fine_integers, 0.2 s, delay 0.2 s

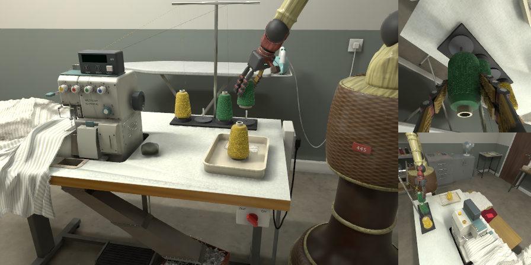R 227 -480 927, -4 -50 -87, 99 -11 1, 65. Base. Camera 1246 295 1246, -64 -67 -38, -72 70 -1
22727,-47966,92687,20367,18224,-5344,6518,0,0,0

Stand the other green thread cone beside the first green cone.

21692,-48121,92708,20400,18203,-5446,5037,8,-2,0
